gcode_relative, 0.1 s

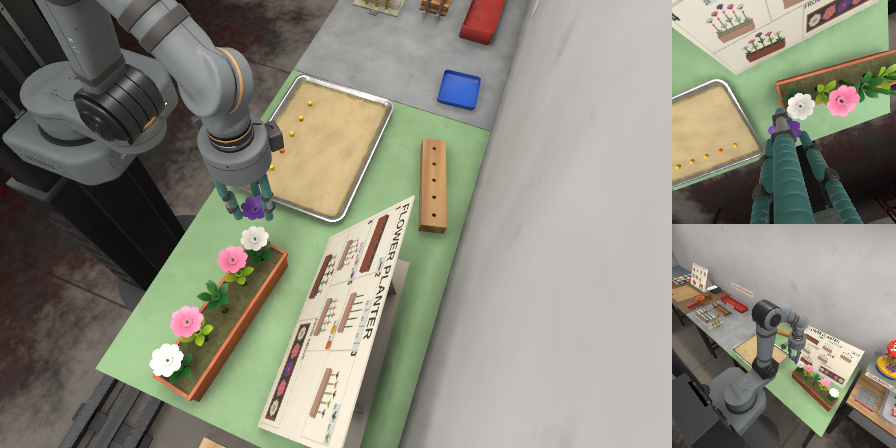R 445 -33 208, 1 1 -100, 35 -94 -1, 49. Base. Camera 715 -353 871, -15 45 -88, 93 37 3

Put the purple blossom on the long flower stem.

G91 G1 X2.4 Y-21.3 Z8.8 A0.0 B0.0 C-2.4 S41.6
